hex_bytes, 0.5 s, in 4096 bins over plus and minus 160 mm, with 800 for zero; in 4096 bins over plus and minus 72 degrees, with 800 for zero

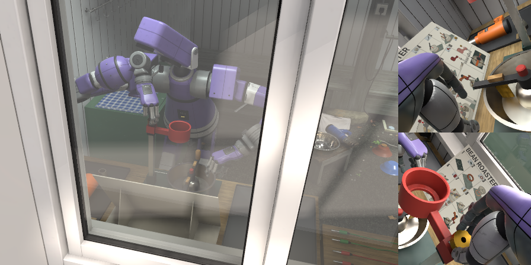R -146 768 1365, -1 100 0, 35 0 -94, 23, tips 15 27 124, 23 65 125, 6 66 125, -10 43 56. L 101 928 1239, -25 97 -7, 92 26 29, 23, tips 15 -20 124, 15 -73 125, 7 -44 74, -10 -40 66. Base. Camera 1087, 2 51 86, 100 -5 0

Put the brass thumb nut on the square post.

8057FE8008007FF807BB37E46F784781588D82680387A828800800800800800800800800800C0D800800800800800800800800800800800800800800800
